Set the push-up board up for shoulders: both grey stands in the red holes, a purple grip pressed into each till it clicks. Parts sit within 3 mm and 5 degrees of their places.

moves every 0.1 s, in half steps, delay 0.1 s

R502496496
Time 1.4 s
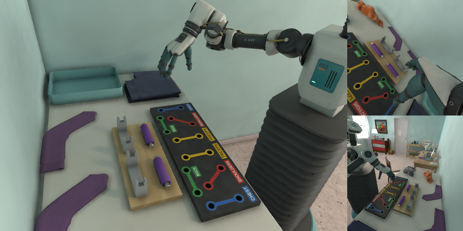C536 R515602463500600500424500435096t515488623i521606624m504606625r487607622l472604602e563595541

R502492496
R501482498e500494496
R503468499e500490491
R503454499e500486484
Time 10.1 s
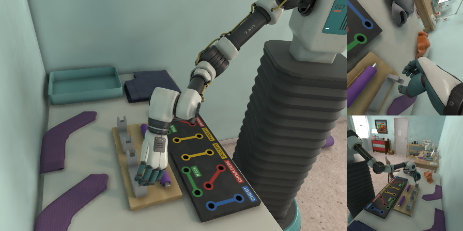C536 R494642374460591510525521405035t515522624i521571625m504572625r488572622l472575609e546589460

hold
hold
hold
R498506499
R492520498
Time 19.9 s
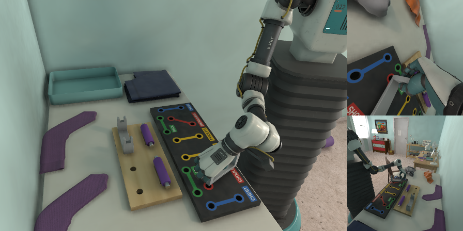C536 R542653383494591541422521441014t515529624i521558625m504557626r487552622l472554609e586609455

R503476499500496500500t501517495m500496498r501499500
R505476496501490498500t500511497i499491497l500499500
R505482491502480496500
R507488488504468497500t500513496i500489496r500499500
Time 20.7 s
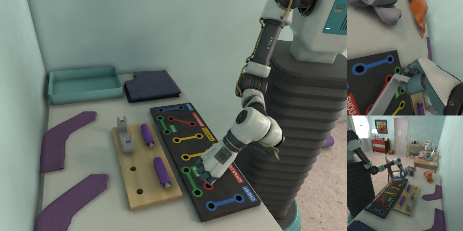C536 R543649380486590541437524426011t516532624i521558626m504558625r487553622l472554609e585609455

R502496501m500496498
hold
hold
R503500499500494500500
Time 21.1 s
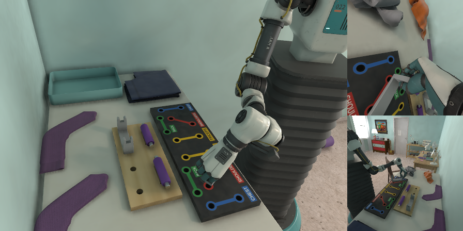C536 R543649380485590541439524424011t516532625i522558626m504558625r487553622l472554609e585609455

R505504498497490501500
R505510498497490501500
R504514500
R502516501
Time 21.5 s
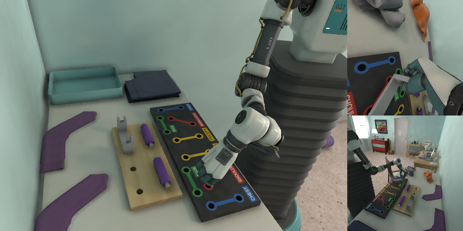C536 R543650380483591539443523421011t516532625i522558626m504558625r487553622l472554609e585610457

R502514501
R502512501
R504512502
R502512501
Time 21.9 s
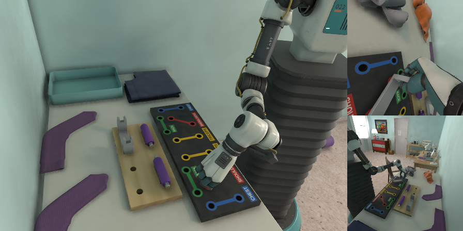C536 R543654380483591538443523421011t516532625i522558626m504558625r487553622l472554609e586610457

R502508501
R502506501
R502504501
hold
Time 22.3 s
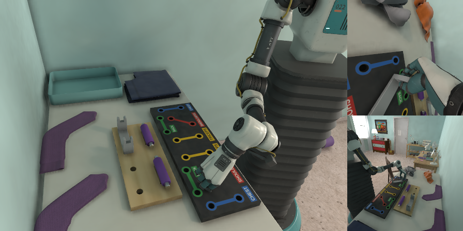C536 R543656380483591538443523421011t516532625i522558626m504558625r487553622l472554609e586610457

hold
Rt499513496i499491497m500497498
R504494500t500504499i500497499m500499500
R505480498t500499500i500501500m500501500r500501500l500501500
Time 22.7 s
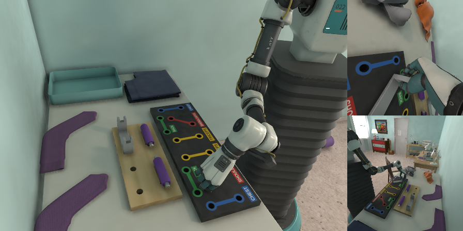C536 R543657380483591538443523421012t516532625i522558626m504558625r487553622l472554609e586610457

R509460496t500497500i500503500m500503500r500504500l500504500
R516434493t500496500i500505500m500505500r500506500l500506500
R520414488499500502500t499486499i500517499m500515500r500518500l500516500
R514412492491504504500t499490500i499514500r500514499l500515501
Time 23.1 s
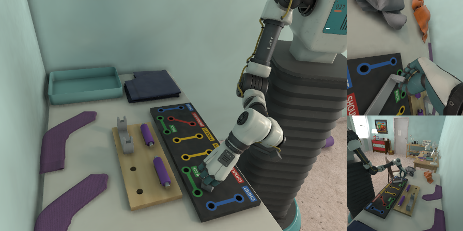C536 R545648379483591538443523421020t516527625i522562626m504562625r487558622l472559609e586610456

R502422496481510505500t499500500i499503500m500503500r500508499l500509500
R483450511467518507500t500502500i499499500m500501500r500504500l501505500
R469474519454524509500t500502500r500502500
R459492525444532510500m500501500
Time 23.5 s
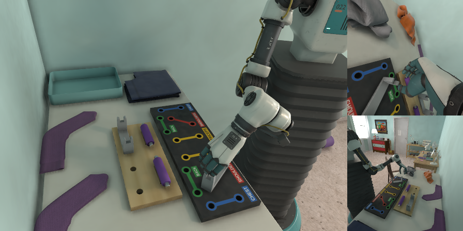C536 R544636378481595524436507423034t515522625i521571626m504571626r487571622l472572610e586610457

R456496526441536508500
R456498526443540505500
R457498524446544502500
R457498520450548500500
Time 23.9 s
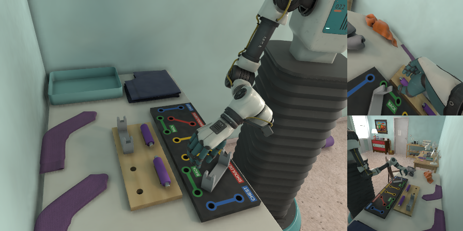C536 R535636382478597492420477445035t515522625i521571626m504571626r487572622l473573610e579612475

R455500519454552497500
R456500517458554493500
R455498519466558488500
R455496516474564485500
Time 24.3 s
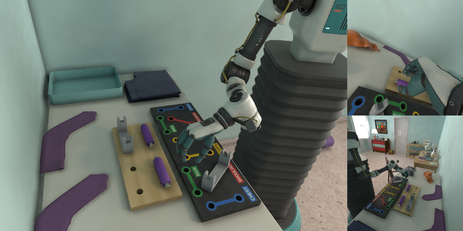C536 R526636385474592471406469485035t515522625i521571626m504571626r487572622l473573610e576611482

R456496514479566484500
R457498513485566482500
R454498513488566480500
R454496513489566478500
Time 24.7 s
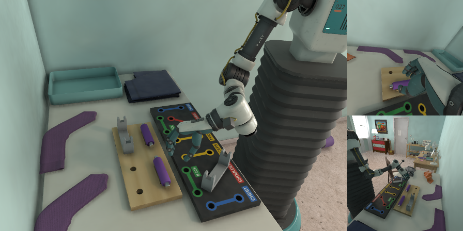C536 R516636388471591470407481531035t515522625i521571626m504571626r487572622l473573610e573610474

R456496514489564478500
R455496516486562476500
R456496517480560475500
R456494517477554476500
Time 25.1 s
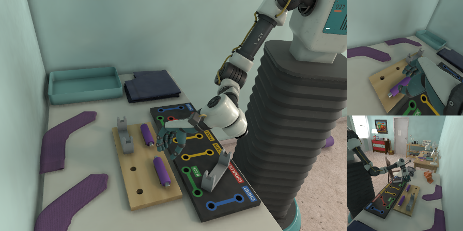C536 R507636391474593473428499569035t515522625i521571626m504571626r487572622l473573610e566605462

R464496516478544478500
R474496513481530485500
R487496507487518491500
hold
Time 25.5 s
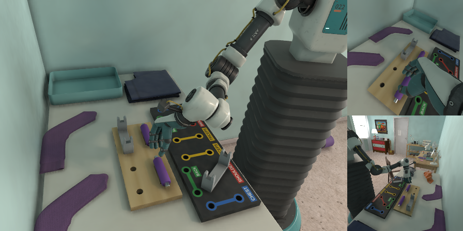C536 R500636393477591466450519584035t515522625i521571626m504571626r487572622l473573610e557598461

hold
R502496501500500500500
R502496501
hold
B499499500
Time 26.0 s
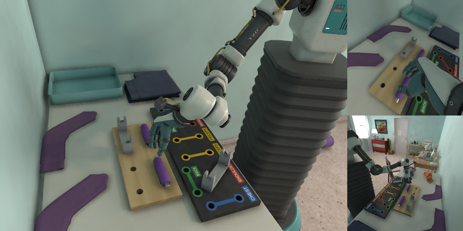C536 R499636393478591465452521585035t515522625i521571626m504571626r487572622l473573610e555597461

B494496498
B487491496
B480486494
B475482493
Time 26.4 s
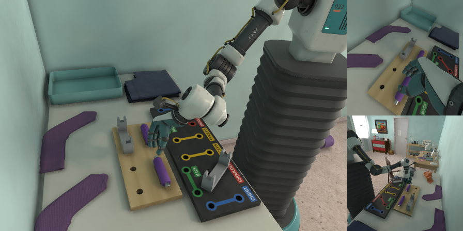C536 R498636396477591466452520586035t515522625i521571626m504571626r487572622l473573610e553597464

B470479491
B466476490
B463475489
R504496500 B461474488
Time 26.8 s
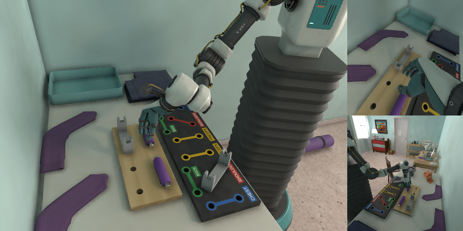C536 R488636413477591466455521587035t515522625i521571626m504571626r487572622l473573610e545597479

B461474488
B463474489
B466476490
B469478491
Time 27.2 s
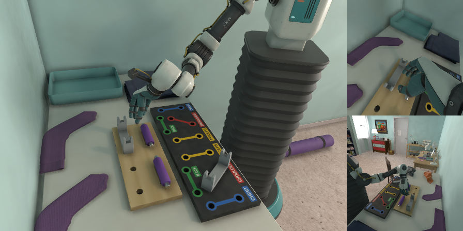C536 R476636435476591467457521588035t515522625i521571626m504571626r487572622l473573610e536597499

B474482492
B480486494
B486491496
B493495498
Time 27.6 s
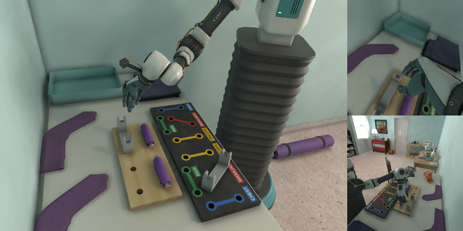C536 R468636451475591467459521589035t515522625i521571626m504571626r487572622l473573610e530597513

hold
hold
hold
hold
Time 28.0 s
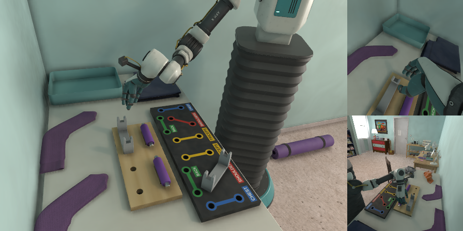C536 R468636453475591467460521589035t515522625i521571626m504571626r487572622l473573610e529598515

hold
hold
hold
hold
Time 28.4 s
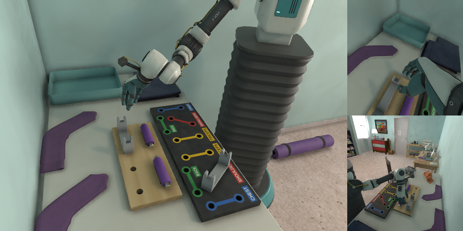C536 R467636453475591468460521589035t515522625i521571626m504571626r487572622l473573610e529597515

R500506496
R497518494500502500500
R490538492
R488552493
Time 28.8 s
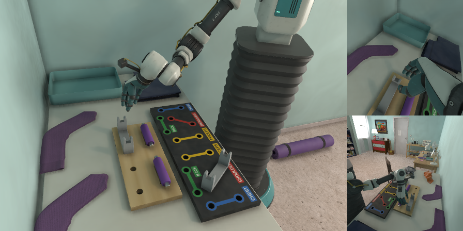C536 R467638452475591468460521589035t515522625i521571626m504571626r487572622l473573610e529598514

R485564494499500502500
R487564495t500502500i500499500r500497500l500497500
R486558497t500507499i500497499m500498499
R490550497t500506500i500495500m500495500r500496500l500497500
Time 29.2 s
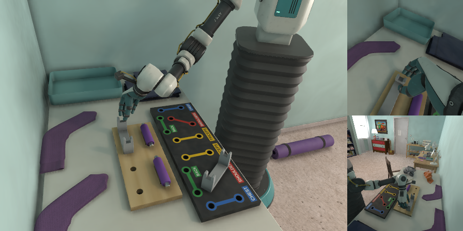C536 R464650451474591468460521589035t515522625i521571626m504571626r487571622l473573610e533599510

R493532496t500505500i500495500m500495500r500495500l500495500
R498518499t500504500i500496500m500496500r500495500
R500504500t500504500i500495500m500495500r500495500l500495500
R501500503t500504500i500495500m500495500r500495500l500494500
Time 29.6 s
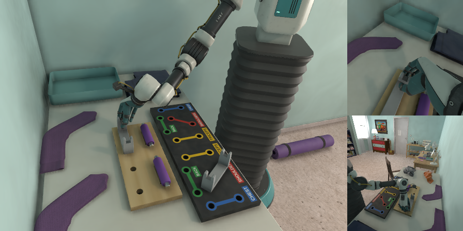C536 R462658450474591467460521589022t515529624i521566625m504566625r487565622l473567610e534598506

R502498501t500504500i500495500m500495500r500495500l500494500
R502498501t500504500i500495500m500495500r500495500l500494500
R502498501t499500500i500499500m500497500r500495500l500494500
Rt500506498i500497499m500499499l500497500
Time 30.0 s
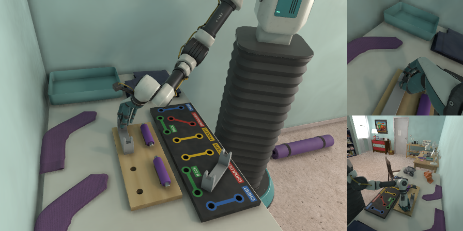C536 R461658450474591467460521589014t515532625i521561626m504561626r487560622l473560610e534598505

Rt501513495i500494497m500498498r500498499
Rt502518494i500492497m500497498r501497499
Rt501512496i500495498m500498499r501498499
R502488501
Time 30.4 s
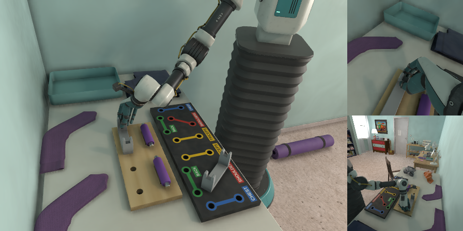C536 R461658450474591467460521589012t515534624i521560625m504560625r487558622l473557610e534598505

R502472501t501513496i500494498m500497499r500498499
R504446502t501514496i499493498
R507420504500498500500t501516495i499492498m500496499
R520414513498488499500
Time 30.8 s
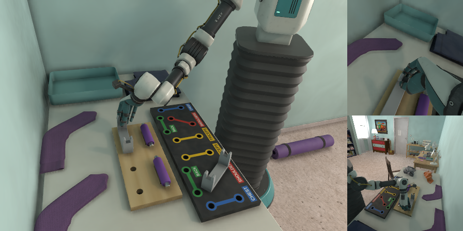C536 R461654450474591468460520590012t515533624i521560625m504561625r487558622l473557610e533598507

R540426527498476499500
R564448542498464499500
R584470551498452499500
R598486559498444499500
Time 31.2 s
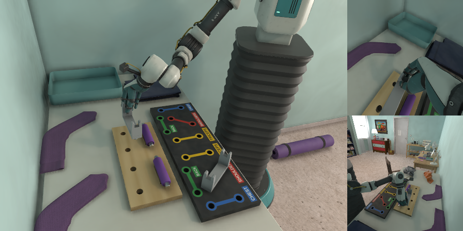C536 R468640454479591464449521583012t515534624i520560625m504560625r487558622l473557610e529599522

R608496564496438498500
R610498565497436496500
R611510564498436495500
R608522557500438496500
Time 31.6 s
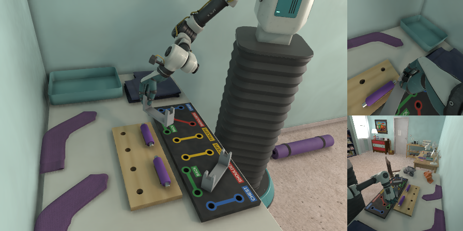C536 R489639466495590457420522556012t515534624i520560625m504560625r487558622l473557610e523591552

R588536547499450497500
R567544535499462497500
R540538518499478497500
R518524505
